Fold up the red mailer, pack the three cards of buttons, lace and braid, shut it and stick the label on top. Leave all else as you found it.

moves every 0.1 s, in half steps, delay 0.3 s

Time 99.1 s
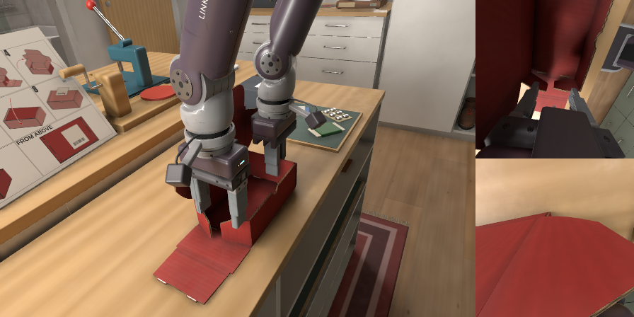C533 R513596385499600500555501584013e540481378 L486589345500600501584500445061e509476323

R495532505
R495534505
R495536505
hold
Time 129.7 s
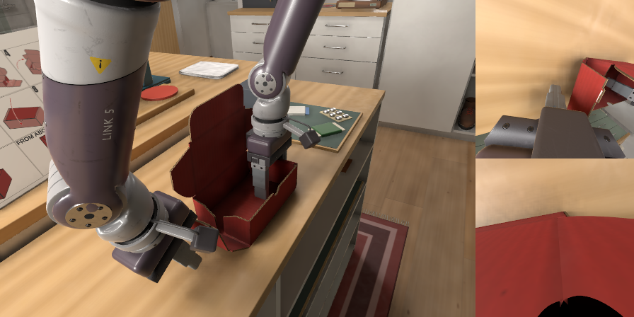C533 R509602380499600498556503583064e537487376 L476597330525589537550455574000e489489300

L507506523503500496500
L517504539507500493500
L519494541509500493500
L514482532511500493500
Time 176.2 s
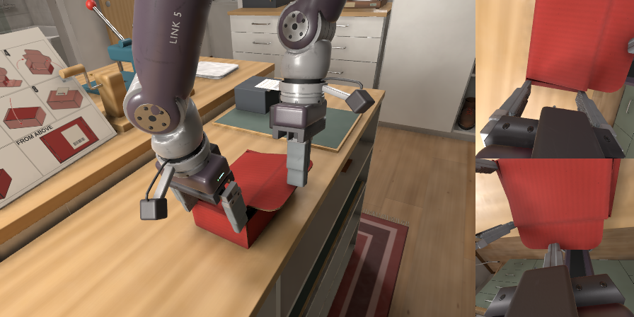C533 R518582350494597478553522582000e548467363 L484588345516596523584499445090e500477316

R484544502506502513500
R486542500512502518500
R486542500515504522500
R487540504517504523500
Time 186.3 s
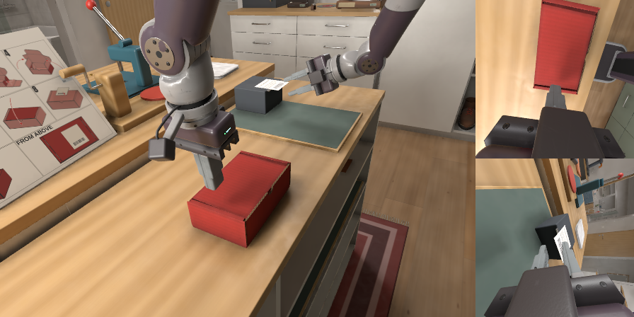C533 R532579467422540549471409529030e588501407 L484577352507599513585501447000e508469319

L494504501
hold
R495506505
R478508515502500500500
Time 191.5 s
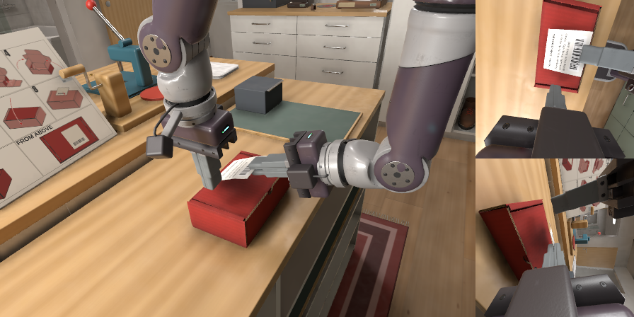C533 R501578364419531550474405516000e555494340 L483577351507599512585500447000e508469319

R491522505 L528538577
R495514503 L521538551
R498508502 L510532530
R498506500 L502528514
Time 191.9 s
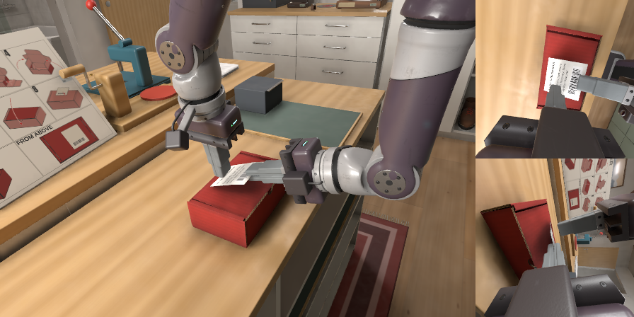C533 R499582365419531550474405516000e554497341 L488582366510598516585499447000e509474326

L499522508
L497516506
L497514506
hold
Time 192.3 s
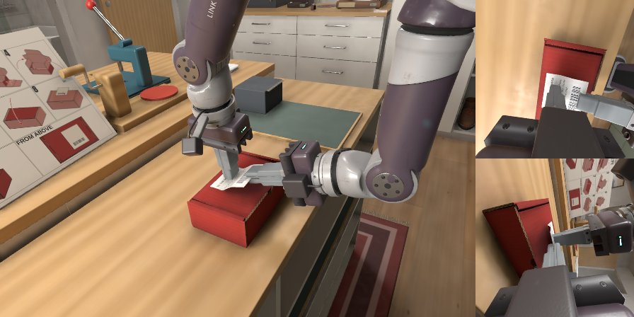C533 R499583365419531550474405516000e553499341 L490587371510598516585500447000e510480331

hold
R496500501500500500510
R498496500500500500514
R504494499
R514494500
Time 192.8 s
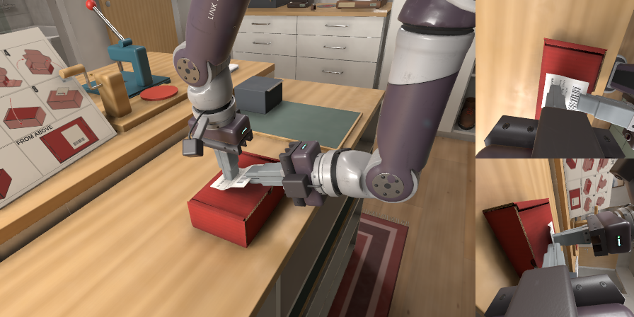C533 R499582365419531550474405516005e553499341 L490587371510598516585500447000e510481331

R529492508
R546494520500500500516 L499510506
R556494544 L499500504
R563490567500500500525 L504490501498500500500
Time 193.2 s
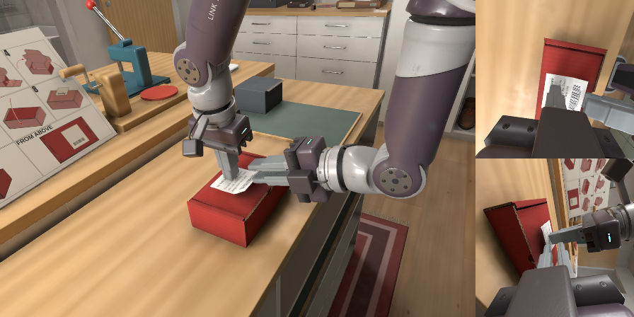C533 R502580364419531550474405516014e554497340 L490587371510598516585500447000e510481331

R567486582 L513492494489500507500
R567482586500502500525 L520504487482500512500
R567478588 L516518490484500510500
R563476583e544470577 L504522499
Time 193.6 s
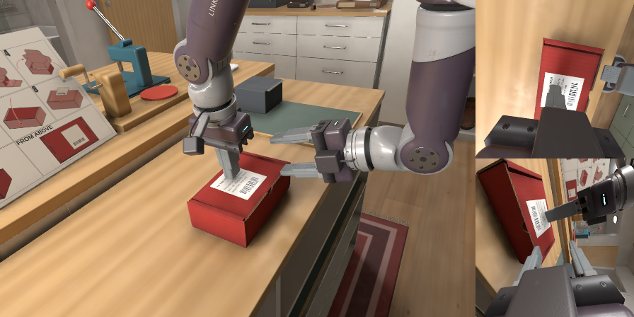C533 R515577374419531549473405516055e558493346 L491586370509598515585500447000e511479331

R546480561e541476556 L498508502496500501500e515476496
R520492529 L498492500496500501500
L498492500
L496498501
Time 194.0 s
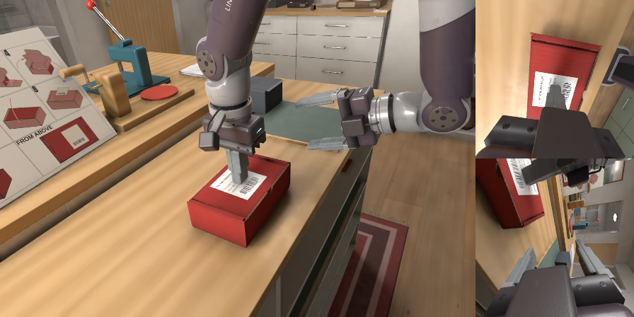C533 R529571391419531550473405517080e563487364 L494588368504600506585500447000e514479334

hold
hold
hold
hold
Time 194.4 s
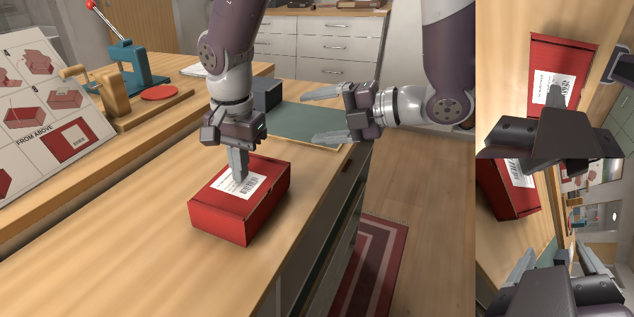C533 R530571393419531550474405516080e565486368 L494586367503600505585500447000e515477333

hold
R500506502
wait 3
L506506497494500503500
L513510492489500507500
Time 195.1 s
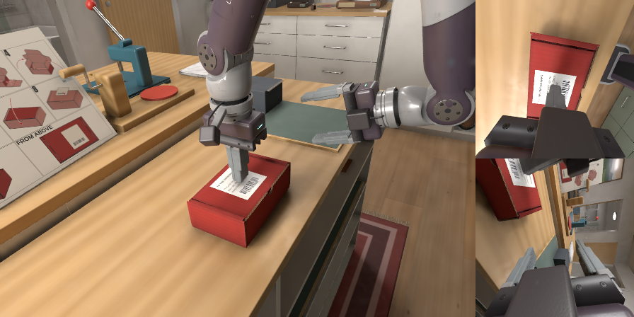C533 R531571393419531550474405517080e565486368 L494586367503600505585500447000e515477333

L511516493
L504520499
L500508500
L500494500
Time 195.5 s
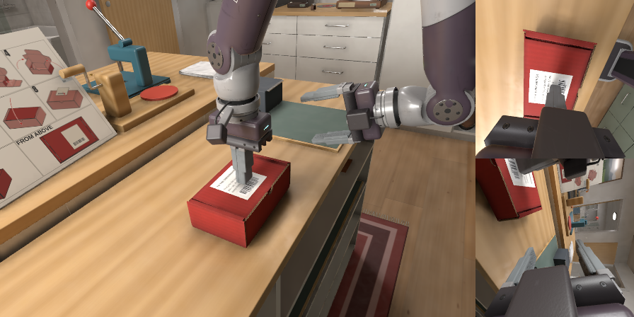C533 R531571393419531550474405517080e565486368 L496587366500600500585500447000e517477334

L507494495
L515500492
L511512493
L502520498
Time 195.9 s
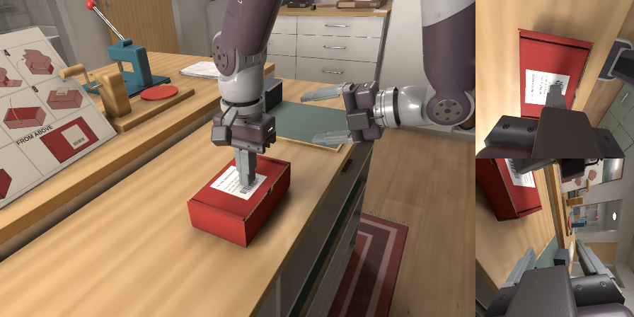C533 R531571393419531550474405517080e565486368 L498587365500600500585500447000e518476335

L498518502
hold
hold
L495492503
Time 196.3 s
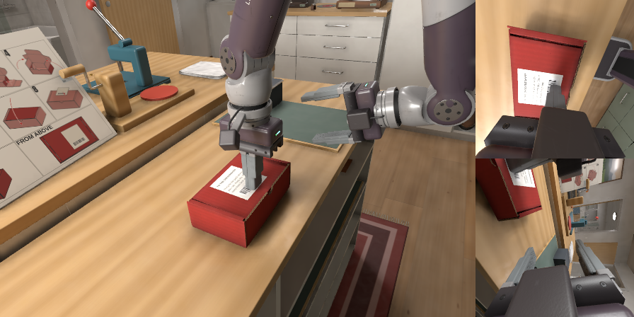C533 R531571393419531550474405516080e565486368 L500589363500600500585500447000e518476335

L496472499500500500534
L491450477504498499500
L487440448507494495540
L479440431507492493522
R496504501500500500500 L474446426507490493516
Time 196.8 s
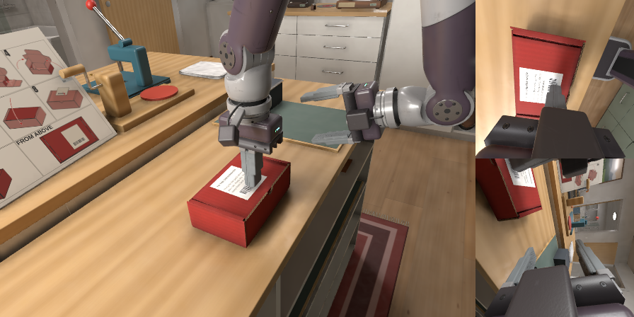C533 R530571393419531550474405517080e565486368 L500586363500600500585500447012e519474334

L468454423505488495500
L465462420501486496512
R498504502 L463464418501484496500
L464466422501484496500
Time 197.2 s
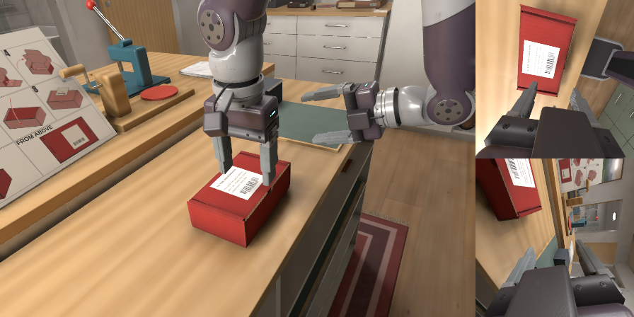C533 R531571393419531550474405516080e565487368 L497573350503600506588500452068e518461321

L476480452
L488494484
L496502501
hold
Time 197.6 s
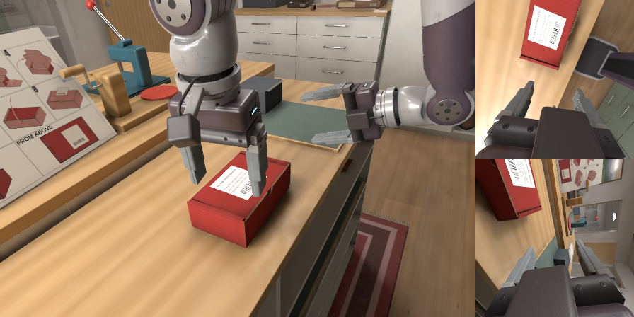C533 R530571393419531550474405516080e565486368 L490564333505599509592499462080e517454307

hold
hold
hold
hold
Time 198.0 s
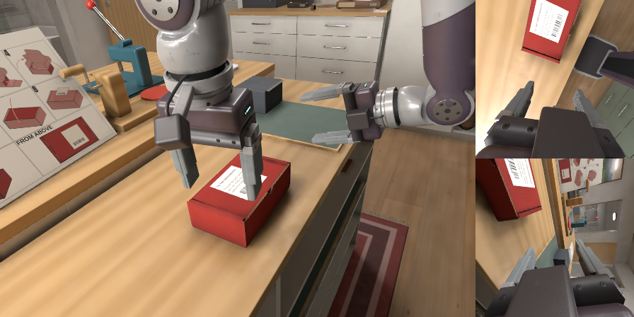C533 R530571393419531550474405516080e565486368 L489563331505599509593498463080e517453306

hold
hold
hold
hold
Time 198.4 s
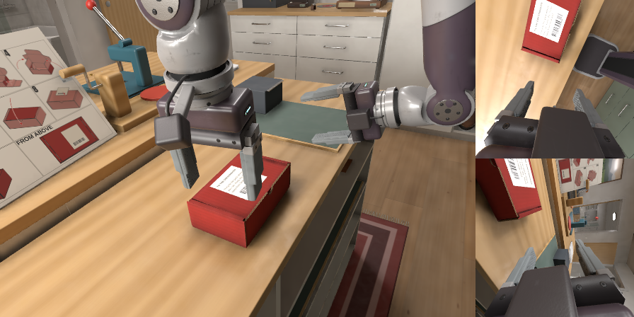C533 R530571393419531550474405516080e565486368 L489563330505599509593498463080e517453306

hold
hold
hold
hold
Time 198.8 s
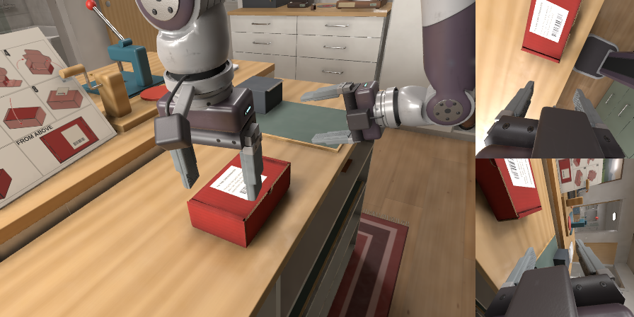C533 R530571393419531550474405516080e565486368 L489563331505599509593498463080e517453306

done
